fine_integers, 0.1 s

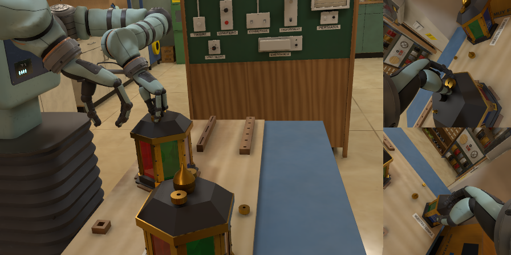R 431 -298 289, 0 0 -100, 99 16 0, 28, tips 13 19 104, 18 59 105, 3 59 105. L 424 -35 201, 0 0 -100, -94 34 0, 4, tips 0 -27 105, 25 -51 106, 5 -37 59. Base. Camera 720 -859 491, -23 91 -35, 97 21 -8
43106,-29775,28868,-20362,-23864,-23,2750,1279,1932,10439,1757,5941,10489,315,5944,10495,42370,-3482,20134,18043,-25708,-41,428,-4,-2683,10532,2530,-5074,10607,509,-3668,5949,0,0,0

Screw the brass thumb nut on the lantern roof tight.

43197,-29719,28851,-20360,-23862,-15,2741,1285,1942,10440,1839,5946,10487,321,5972,10499,42499,-3376,20176,18026,-25717,-29,710,-204,-2483,10432,2630,-5474,10507,507,-3668,5961,-5,0,0
